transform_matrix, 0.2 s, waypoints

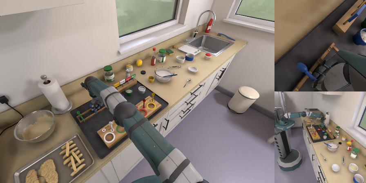R 595 457 25, -39 46 -80, 51 -61 -60, 4, tips 15 37 124, 24 56 126, 6 56 126. Base. Head -2 44. Camera 22 171 752, 71 -2 -70, -3 -100 0
matrix: 0.766 0.514 -0.387 0.595 0.643 -0.612 0.461 0.457 0.000 -0.602 -0.799 0.025; gripper: 0.004; thumb: 0.015 0.037 0.124; index: 0.024 0.056 0.126; middle: 0.006 0.056 0.126
base: 0.000 0.000 0.000
head: -0.028 0.776

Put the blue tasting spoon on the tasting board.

matrix: 0.772 0.508 -0.382 0.596 0.636 -0.616 0.464 0.457 0.000 -0.602 -0.799 0.025; gripper: 0.000; thumb: 0.016 0.044 0.122; index: 0.024 0.052 0.125; middle: 0.006 0.052 0.124
base: 0.000 0.000 0.001
